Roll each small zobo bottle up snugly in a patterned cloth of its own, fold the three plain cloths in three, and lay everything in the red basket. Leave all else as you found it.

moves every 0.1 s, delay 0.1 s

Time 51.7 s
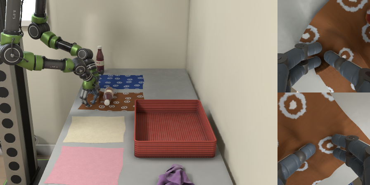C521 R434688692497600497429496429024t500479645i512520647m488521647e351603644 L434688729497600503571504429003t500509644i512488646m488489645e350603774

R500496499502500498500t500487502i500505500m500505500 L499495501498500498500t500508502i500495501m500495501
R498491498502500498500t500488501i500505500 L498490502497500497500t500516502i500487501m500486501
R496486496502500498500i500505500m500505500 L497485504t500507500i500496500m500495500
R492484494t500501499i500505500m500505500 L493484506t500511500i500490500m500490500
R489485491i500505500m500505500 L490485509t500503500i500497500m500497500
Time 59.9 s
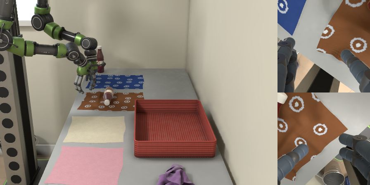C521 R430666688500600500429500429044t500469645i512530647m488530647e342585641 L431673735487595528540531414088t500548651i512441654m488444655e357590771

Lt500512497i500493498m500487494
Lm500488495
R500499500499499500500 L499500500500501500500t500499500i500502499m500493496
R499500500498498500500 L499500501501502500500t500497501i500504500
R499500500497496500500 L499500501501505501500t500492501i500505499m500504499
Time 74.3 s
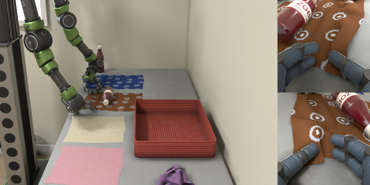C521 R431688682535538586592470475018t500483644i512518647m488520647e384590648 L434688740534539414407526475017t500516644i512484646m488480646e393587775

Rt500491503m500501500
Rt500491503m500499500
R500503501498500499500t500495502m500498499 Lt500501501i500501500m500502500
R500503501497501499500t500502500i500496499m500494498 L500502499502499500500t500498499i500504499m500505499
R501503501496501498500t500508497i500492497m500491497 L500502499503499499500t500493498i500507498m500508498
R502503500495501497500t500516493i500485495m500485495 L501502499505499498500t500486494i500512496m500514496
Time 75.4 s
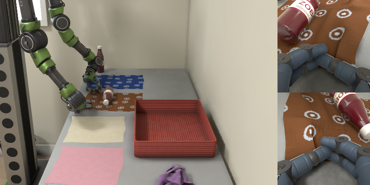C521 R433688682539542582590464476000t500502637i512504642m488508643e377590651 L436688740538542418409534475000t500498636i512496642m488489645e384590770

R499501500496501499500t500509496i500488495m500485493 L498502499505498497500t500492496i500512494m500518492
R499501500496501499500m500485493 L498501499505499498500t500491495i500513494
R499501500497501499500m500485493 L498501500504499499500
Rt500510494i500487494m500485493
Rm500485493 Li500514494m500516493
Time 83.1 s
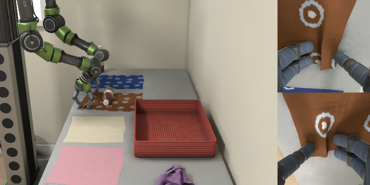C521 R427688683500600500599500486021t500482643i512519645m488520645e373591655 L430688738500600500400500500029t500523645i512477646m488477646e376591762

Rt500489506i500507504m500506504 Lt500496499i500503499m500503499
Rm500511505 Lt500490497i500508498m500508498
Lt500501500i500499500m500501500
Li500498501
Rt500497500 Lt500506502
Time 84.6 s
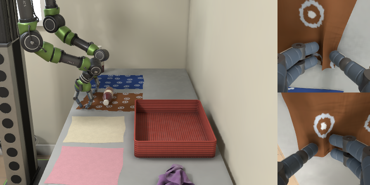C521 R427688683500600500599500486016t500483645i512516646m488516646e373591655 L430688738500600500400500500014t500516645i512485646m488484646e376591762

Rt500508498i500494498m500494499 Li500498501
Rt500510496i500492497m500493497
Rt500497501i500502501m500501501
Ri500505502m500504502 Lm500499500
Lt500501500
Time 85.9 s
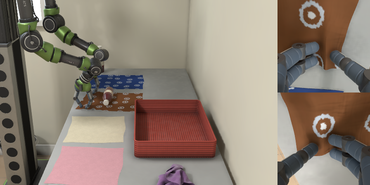C521 R427688683500600500599500486015t500483645i512515647m488515647e373591655 L430688738500600500400500499016t500518646i512485646m488484647e375591762

L499503500
Lt500501500
hold
hold
Lt500498499i500502499m500503499
Ri500501500 Lt500490497i500508497m500509497
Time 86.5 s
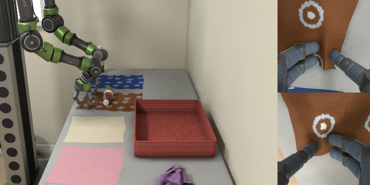C521 R427688683500600500599500486015t500483645i512515647m488516647e374591655 L429688738503600501400503500016t500517644i512485646m488484646e374591763

Lt500483492i500514494m500515494
L499501500t500482492i500516494m500515494
Lt500489495i500511496m500510496
Lt500495499i500506499m500505499
Lt500493498i500507498m500506498
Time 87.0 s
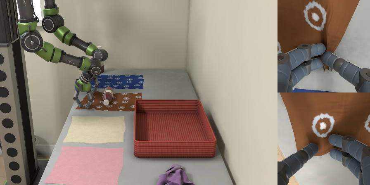C521 R427688683500600500599500486015t500483645i512516647m488516646e373591655 L430689738503600500400503500000t500506640i512494643m488494643e374591763

hold
Lt500485492i500513494m500513494
Lt500483490i500515492m500515493
Li500516492
Lm500515493
hold
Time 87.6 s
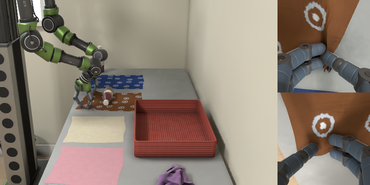C521 R427688683500600500599500486016t500483645i512516647m488516647e373591655 L429689738503600500400503499000t500505641i512494644m488495644e374591763

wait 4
R499499500500500499500t500499500m500501500
R499498500
R499497500t500499500i500501500
R499496500500500499500m500501500
R499496500500500498500t500498500i500502500m500501500
R499496500m500501500
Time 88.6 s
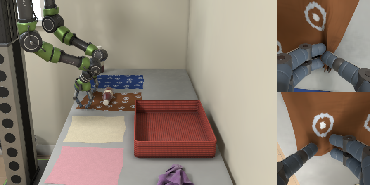C521 R427687683501600500599499486017t500482645i512517647m488517647e373591654 L429689738503600500400503499000t500505641i512495644m488495644e374591763

R499496500t500496500i500505500m500504500
R499497501500500499500t500492500i500508500m500508500
R498498501t500496500i500504500m500505500
R497500501t500490500i500510500m500510500
R496500501t500496500i500504500m500504500
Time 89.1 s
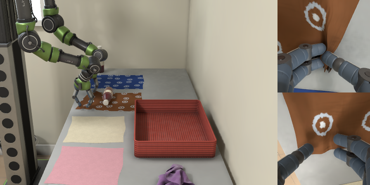C521 R427686684502600500599498486029t500476645i512522647m488522647e371591654 L429689738503600500400503499000t500505641i512495644m488495644e374591763

R497501501t500492500i500509500m500509500
R497501501m500506500
hold
hold
hold
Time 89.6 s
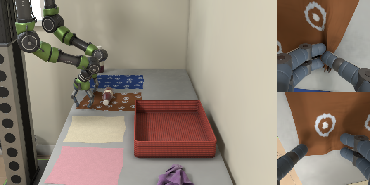C521 R426686684503600500599497486049t500467645i512533647m488532647e371591654 L429689738503600500400503499000t500505641i512495644m488495644e374591763

hold
R499501500
R499502500
R499504500
R499504500
R500504500
R500504500
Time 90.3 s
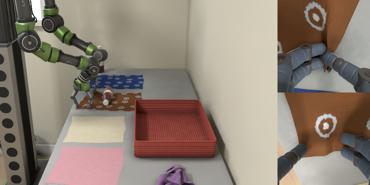C521 R426687684502600500599497486049t500466645i512533647m488533647e371591654 L429689738503600500400503499000t500505641i512495644m488495644e374591763

hold
R499503500
R499503500
Rt500499501
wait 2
Rt500503500i500497499m500497499
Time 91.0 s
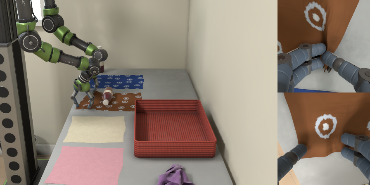C521 R426688684502600500599498486050t500466645i512533647m488533647e372591654 L429689738503600500400503499000t500505641i512495644m488495644e374591763

Rt500510498i500492498m500492498
Rt500517496i500487497m500487497
Rt500516496i500488498m500488498
Rt500508499
Rt500501502i500497501m500497501
Rt500498502
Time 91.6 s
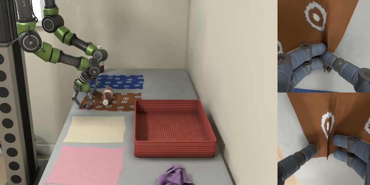C521 R426689684502600500599498486020t500483641i512520644m488520644e372591654 L430689738503600500400503499000t500505641i512495644m488495644e374591763

Rt500497502
Rt500496502i500501501m500501501
Rt500493502i500504501m500504501
Rt500490502i500508501m500508501
Rt500489502i500508501m500508501
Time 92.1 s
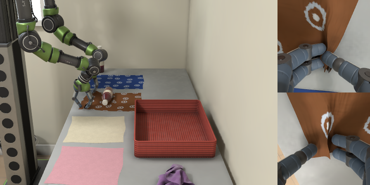C521 R426688684503600500599497486022t500481643i512520646m488520645e372591654 L429689738503600500400503499000t500505641i512495644m488495644e374591763

Rt500489502i500508501m500507501
Rt500490502m500506501
Rt500491503i500504501
Rt500492502i500502500
Rt500500501i500497500m500498500
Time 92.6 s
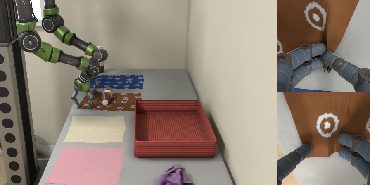C521 R426688684502600500599498486040t500472645i512530647m488530647e372591654 L429689738503600500400503499000t500505641i512495644m488495644e374591763

Rt500510498i500491498m500491498
Rt500517495i500485496m500485496
Rt500519494i500485496m500484496
Rt500510497i500491498m500490498
Rt500502501i500497501m500496501
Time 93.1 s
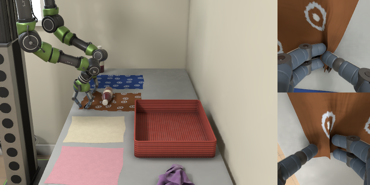C521 R426689684502600500599498486015t500486641i512518644m488518644e372591654 L429689738503600500400503499000t500505641i512495644m488495644e374591763

Rt500485506i500510504m500510504
hold
Rt500487504i500512503m500512503
Rt500490502i500508501m500509501
Rt500491502
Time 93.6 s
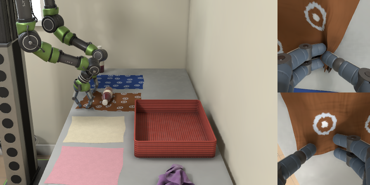C521 R426688684503600500599497486026t500480644i512523647m488523647e372591654 L429689738503600500400503499000t500505641i512495644m488495644e374591763

Rt500491502
Rt500496502i500498500m500498500
Rt500504499i500494498m500494498
Rt500513496i500487497m500487497
Rt500520492i500483495m500483495
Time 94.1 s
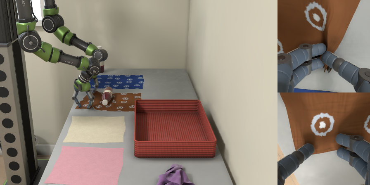C521 R426688684502600500599498486032t500477645i512526647m488527647e372591654 L429689738503600500400503499000t500505641i512495644m488495644e374591763

Rt500515494
Rt500506499i500494499m500494499
Rt500498503i500500501m500500501
Rt500495504i500502502m500502502
Rt500492504i500505502m500505502
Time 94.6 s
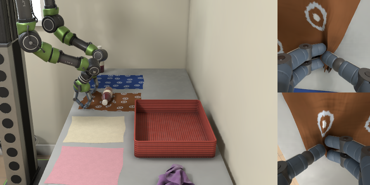C521 R426689684502600500599497486000t500493640i512510643m488511643e372591654 L429689738503600500400503499000t500505641i512495644m488495644e374591763

Rt500488504i500508503m500508503
Rt500488504i500509503m500508503
Rt500489503i500507502m500506502
Rt500490502i500506501m500504501
Rt500491503m500503501
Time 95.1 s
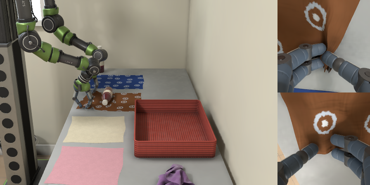C521 R426688684503600500599497486019t500483644i512519646m488519646e372591654 L429689738503600500400503499000t500505641i512495644m488495644e374591763

Rt500492503m500503501
Rt500492503i500502501
Ri500499500m500501500
Rm500499500
hold
R497502499t500491502i500501500m500501500
R497497499t500490502
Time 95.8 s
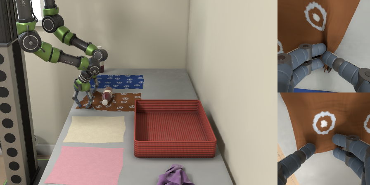C521 R426688684502600500599498486024t500479645i512521647m488521647e372591654 L429689738503600500400503499000t500505641i512495644m488495644e374591763

R496490500500500499500t500488502i500503500m500504500 L499499500
R493483501500497497500t500485500i500508500m500508500 L498498500
R488478502500494494500t500497499i500504500m500504500
R483480502499492491500t500497499i500509500m500509500 L497497500
R480486502499491489500t500501499
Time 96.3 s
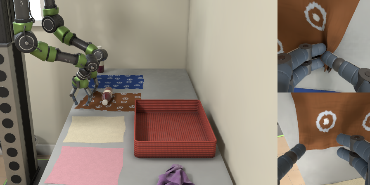C521 R424683684506600500599494490045t500465646i512527647m488527647e367591652 L429688738503600500400503499000t500505641i512495644m488495644e374591763

R480491502499492487500t500495499i500511499m500511499 L497497500
R480495502499493487500t500499499i500504499m500504499
R482499501500495486500t500493500i500509500m500509500 L498497500
R484504501500497485500t500497500i500504500m500504500
R486509500500498484500t500491500i500509500m500509500 L498497500
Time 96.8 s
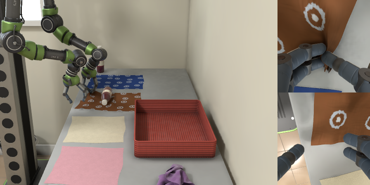C521 R417680685523597500597477500060t500461646i512538646m488538647e355589644 L429687737503600500400503499000t500505641i512495644m488495644e373591763

R488512500500499484500t500496500i500503500m500503500 L498497500
R489516500500500484500t500492500i500508500m500508500 L498497500
R491519500501500485500t500497500i500504500m500504500
R494522500501500487500t500495500i500506500m500505500 L498498500
R496521500501500490500i500503500m500503500
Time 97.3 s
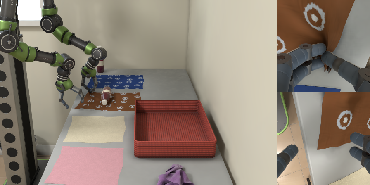C521 R414685685542591500591458500076t500453646i512546647m488546647e349586635 L428686737503600500400503499000t500505641i512495644m488495644e372591763

R497515500500500494500
L499499501
hold
hold
hold
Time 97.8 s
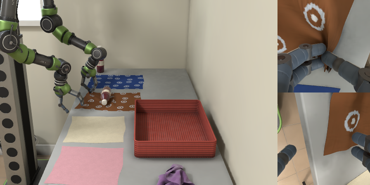C521 R413690685550587500587450500081t500450646i512548647m488549647e351586633 L428686738503600500400503499000t500505641i512495644m488495644e372591764

hold
R498502503
R497503505
R497505507
R497506507
R497507506
R497508505
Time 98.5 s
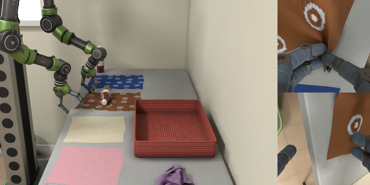C521 R412692687550587500587450500081t500450646i512548647m488549647e352587633 L428686738503600500400503499000t500505641i512495644m488495644e372591764

R498508503
R499508501
R499506500
hold
hold
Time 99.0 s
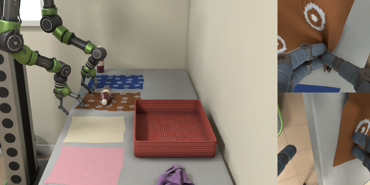C521 R412695688550587500587450500082t500450646i512549646m488549647e354587634 L428686738503600500400503499000t500505641i512495644m488495644e372591764

R499501500500500500500 L499500500
hold
Rm500498500
Ri500498501
R499501499500500500500t500502500 L498499500500500499500
R498501499500500499500t500506500i500494500m500495500 L496499501500500498500
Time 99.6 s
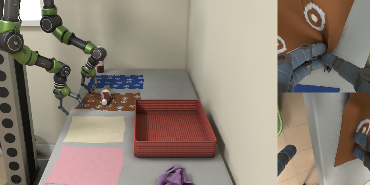C521 R412695688551586500586449500083t500450646i512550646m488550646e354587634 L428686737503600500400503499000t500505641i512495644m488495644e372591764

R496501498500500497500t500502500i500498500m500498500 L494499501500500497500
R494501498500500495500t500510499i500490500m500490500 L491500502500500496500
R492502497500500494500t500502500i500496500m500496500 L489500502499500495500
R492501497500500493500i500499500m500499500 L489500501499500494500
R492502496500500492500t500508499i500492500m500492500 L488500502500500494500
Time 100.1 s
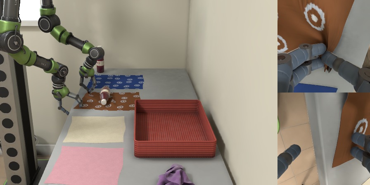C521 R411695688554584500584446500073t500457645i512547646m488547646e355587632 L426686738506600500400506499000t500505641i512495644m488495644e367591765

R492501497500500492500t500501500i500496500m500496500 L488499501500500494500
R492501497500500492500t500502500i500495500m500495500 L488500502500500494500
R492501497500500492500i500495500m500495500 L488500502500500494500
R493501497500500492500t500502500i500495500m500495500 L488500502500501494500
R493501497500500492500i500495500m500495500 L488500502500500494500
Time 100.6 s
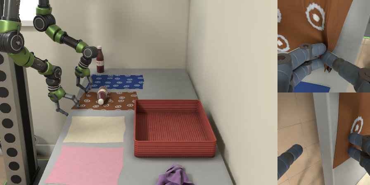C521 R408696686564577500577436500065t500460645i512543646m488542646e358586627 L422686738515599500401515499000t500505641i512495644m488495644e359590769

R493501497500500492500t500505500i500495500m500495500 L488500502500500494500
R492501497500500492500i500495500m500495500 L488500502500500494500
R493500497500500493500t500504500i500495500m500495500 L489500502500500495500
R494500498500500494500t500502500i500495500m500495500 L491500502500500496500
Ri500499500m500499500 L494500501500500497500
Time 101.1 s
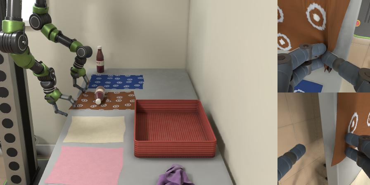C521 R406696685572569500569428500056t500465645i512538647m488538647e364586624 L417686739523597500403523500000t500505641i512495644m488495644e353589773

Rt500507499i500495499m500495499 L496500501t500483490
R499500500t500501500i500497500m500497500
Rt500504500i500496500m500496500
Rt500497500i500498500
Rt500497500i500497500
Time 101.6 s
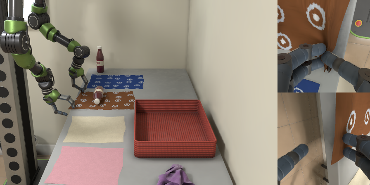C521 R405696685574567500567426500050t500468645i512535647m488536647e366586623 L416686739526597500403526499000t500505641i512495644m488495644e351588774

Rt500499500i500495500m500495500
R499500499t500504500i500497500m500497500
R498499499500500500500t500512498i500492499m500492499
R497498499t500503500i500495500m500495500
Rt500502501i500495500m500495500
R498498499i500495500m500495500
R499498499t500503501i500495500m500495500
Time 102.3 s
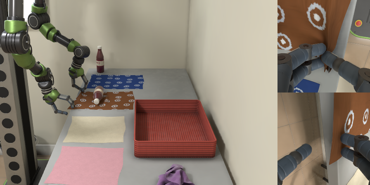C521 R405695685574567500567426500042t500473645i512532647m488533647e367585622 L416686739526597500403526499000t500505641i512495644m488495644e351588774

R500497499t500503500i500494500m500494500
R500497500t500505500m500494500
R501497500i500494500m500494500
R502497500t500505500i500494500m500494500
R502496500i500494500m500494500
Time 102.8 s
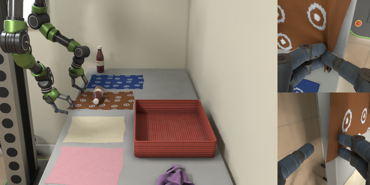C521 R405694684574567500567426500033t500478646i512527647m488527647e366585622 L416686739526597500403526499000t500505641i512495644m488495644e351588774

R502496500t500505499i500493499m500493499
R502496500t500503500i500493499m500493499
R502496500t500505500i500494499m500494499
R502496501i500495500m500495500
R502496501t500505500i500495500m500495500
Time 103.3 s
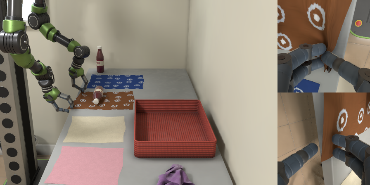C521 R405693684574567500567426500020t500483645i512520647m488520647e365585621 L416686739526597500403526499000t500505641i512495644m488495644e351588774

R502495501i500495500m500495500
R502495500t500505500i500495500m500495500
R502495500t500505500i500495500m500495500
R502496500t500505500i500495500m500495500
R502496500t500505500i500495500m500495500
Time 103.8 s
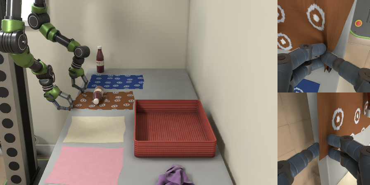C521 R406691684574567500567426500005t500490646i512512647m488512647e364584620 L416686739526597500403526499000t500505641i512495644m488495644e351588774

R501497500t500505500i500495500m500495500
Rt500505500i500495500m500494500
Rt500501500i500494500m500494500
Ri500494500m500493499
Rt500504498i500495499
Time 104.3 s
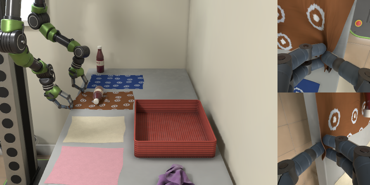C521 R407690684574567500567426500000t500493647i512507647m488508648e363584620 L416686739526597500403526499000t500505641i512495644m488495644e351588774

Rt500511496i500495497m500493497
Ri500495497
Rm500493496
Rm500493497
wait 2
R501497500 L499497500
R501493500500500501500 L499494500
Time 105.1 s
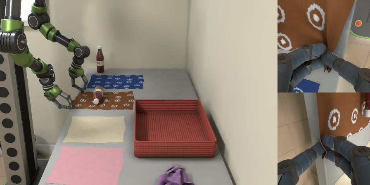C521 R407690684574567500567426500000t500494647i512505647m488506647e363584620 L416686739526597500403526499000t500505641i512495644m488495644e351588774

R502487500500500502500 L499490500
R503482501501500503500 L500486501
R506476501501501505500 L500482501500501500500
R508473500501501506500t500510495i500494497 L500478501
R511470500501501507500i500493497m500493497 L500475501
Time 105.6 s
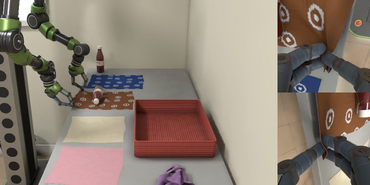C521 R408685684572569500569428500000t500495647i512505647m488505647e360583617 L416682739526597500403526500000t500505641i512495644m488495644e349588775

R513469500501501507500t500511495i500492497m500492497 L500474501
R515469500502502507500t500512494i500491496m500491496 L502474502
R518470500502502508500 L505475502500501501500
R521473500502502508500t500513493i500490495m500490495 L511478501
R524475500501502509500t500514493 L517481501
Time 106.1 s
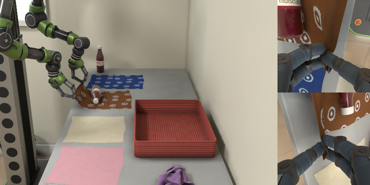C521 R413673684564577500577436497000t500495646i512505647m488505647e348581619 L417672740525597500403525500000t500505641i512495644m488495644e346587776

R526478500501502508500t500515493i500489495m500489495 L521485501
R529480500501503508500t500515492 L523487501501500501500
R530484499501503509500t500516491i500488494m500488494 L525490501501501501500
R532488500502503509500t500517491i500487494m500487494 L526492501
R533492499502503509500 L526494501501501501500
